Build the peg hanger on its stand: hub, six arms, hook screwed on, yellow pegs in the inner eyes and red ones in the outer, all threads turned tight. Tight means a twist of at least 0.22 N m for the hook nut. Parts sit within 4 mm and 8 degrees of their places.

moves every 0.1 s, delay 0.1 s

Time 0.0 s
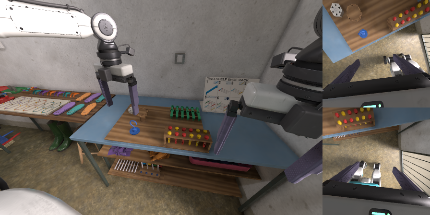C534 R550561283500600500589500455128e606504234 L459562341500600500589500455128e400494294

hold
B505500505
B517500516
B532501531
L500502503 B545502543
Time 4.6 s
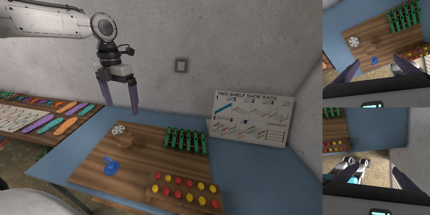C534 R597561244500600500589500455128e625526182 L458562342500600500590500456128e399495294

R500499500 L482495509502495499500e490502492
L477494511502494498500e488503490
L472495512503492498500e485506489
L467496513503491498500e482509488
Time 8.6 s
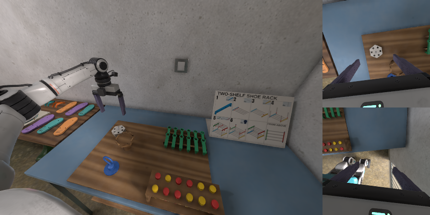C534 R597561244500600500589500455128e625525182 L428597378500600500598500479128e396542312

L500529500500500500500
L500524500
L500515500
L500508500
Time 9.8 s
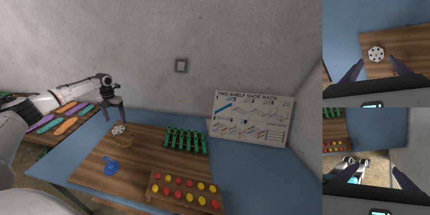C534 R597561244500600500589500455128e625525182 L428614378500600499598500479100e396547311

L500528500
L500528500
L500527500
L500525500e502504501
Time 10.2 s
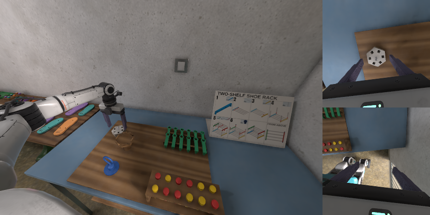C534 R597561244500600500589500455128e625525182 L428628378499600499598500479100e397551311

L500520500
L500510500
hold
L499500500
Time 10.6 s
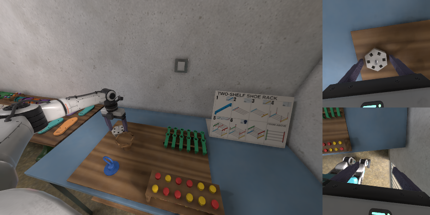C534 R597561244500600500589500455128e625525182 L428632378500600500598500479100e397551311

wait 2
L500500500
L500500500500500500460
L500500500500500500460
L500500500500500500460
hold
L500500500500500500460
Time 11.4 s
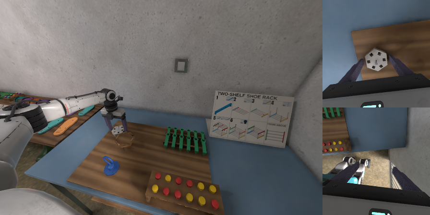C534 R597561244500600500589500455128e625525182 L428632378500600500598500479077e397552311

L500500500500500500460
L500500500500500500490
L500500500500500500490
L500493500500500500490
L500480500
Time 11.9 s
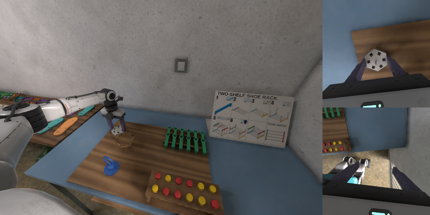C534 R597561244500600500589500455128e625525182 L428631378500600499598500479076e397551311

L502465498
L506453493
L512451483
L520457470
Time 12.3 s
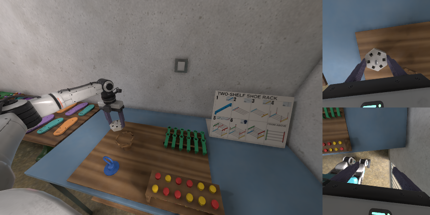C534 R597561244500600500589500455128e625525182 L431613374500600500598500479076e393546309

L528467460
L534476453
L534486453499501499500
L529495458e495496496
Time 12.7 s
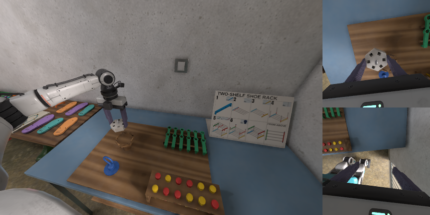C534 R597561244500600500589500455128e625525182 L444601356499600501598501478076e389544305

L521504470
L512511484
L505513494
L501509499
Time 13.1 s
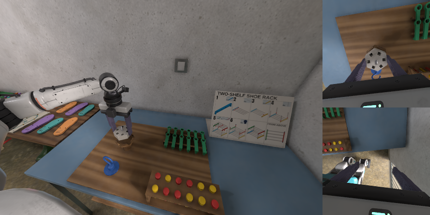C534 R597561244500600500589500455128e625525182 L450605347500600500598500478076e388544305

L500505500
hold
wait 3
L500501500
L500504499
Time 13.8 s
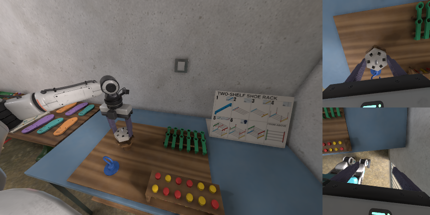C534 R597561244500600500589500455128e625525182 L450606347500600500598500478076e388544305

L500508499
L500510500
L500510500
L500509500
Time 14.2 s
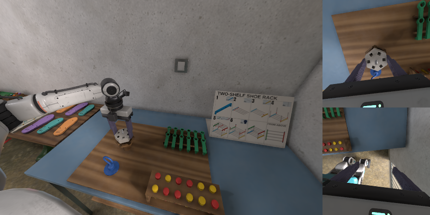C534 R597561244500600500589500455128e625525182 L450610347500600500598500478076e388545304

L500507500
L500505500
L500503500
hold
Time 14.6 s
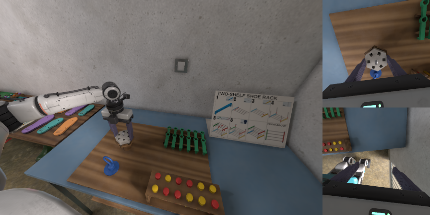C534 R597561244500600500589500455128e625525182 L450612347500600500598500478076e388545304

hold
L500501500500500500519
hold
hold
hold
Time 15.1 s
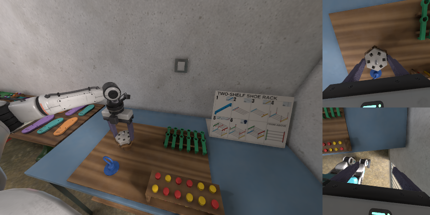C534 R597561244500600500589500455128e625525182 L450613347500600500598500478095e388545304

hold
hold
L500495500
L500487500
L500478500
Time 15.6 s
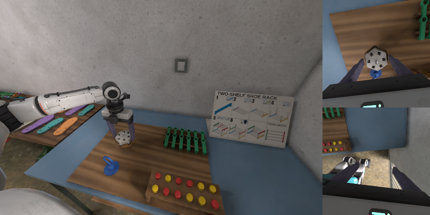C534 R597561244500600500589500455128e625525182 L450609347500600500598500478095e388545304

L500470500
L500471500
L500477500
L501486500
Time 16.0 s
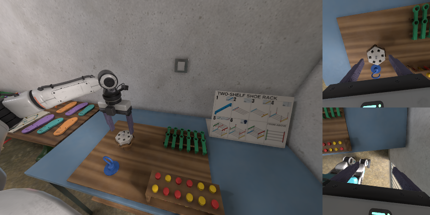C534 R597561244500600500589500455128e625525182 L450598347500600500598500478095e388543305

hold
hold
hold
hold
L509497501500500500460
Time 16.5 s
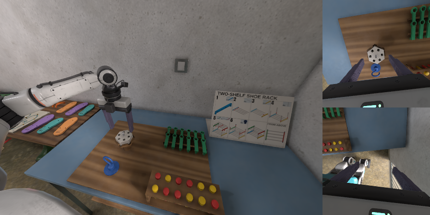C534 R597561244500600500589500455128e625525182 L450597347500600500598500478095e389543305

L521495503500500500460
L538500505500500500460e527498523
L553508507
L561515507500500500460
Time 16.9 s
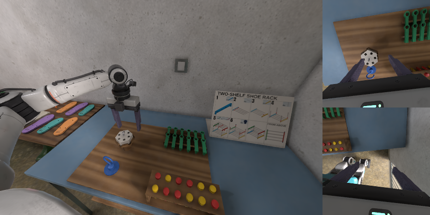C534 R597561244500600500589500455128e625525182 L466597349500600500598500478071e400543315

L563519507500500500462
L563521507
L562523507
L555525506
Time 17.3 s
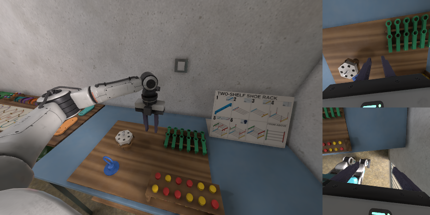C534 R597561244500600500589500455128e625525182 L493606352499600499598501478033e425547325

L546526505e540508506
L528523504
L512518503
L503513501
